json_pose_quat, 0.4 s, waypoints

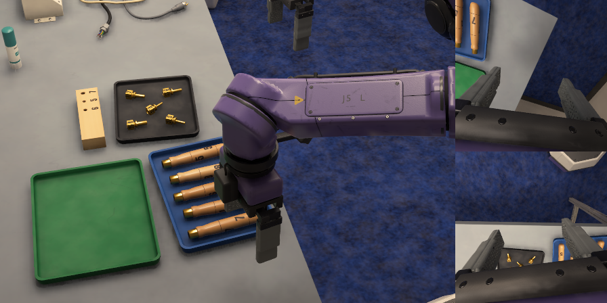R 304 -434 186, 0 0 -100, 0 100 0, 94. L 587 -7 190, 0 0 -100, 0 100 0, 94. Camera 901 635 976, -30 -68 -67, -91 41 -1
{"right": {"position": [0.304, -0.434, 0.186], "rotation": [0.001, -0.001, 1.000, 0.000], "gripper": 0.094}, "left": {"position": [0.587, -0.007, 0.190], "rotation": [0.000, -0.001, 1.000, 0.000], "gripper": 0.094}}

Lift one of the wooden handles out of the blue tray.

{"right": {"position": [0.318, -0.423, 0.180], "rotation": [0.001, 0.004, 1.000, -0.001], "gripper": 0.050}, "left": {"gripper": 0.043}}
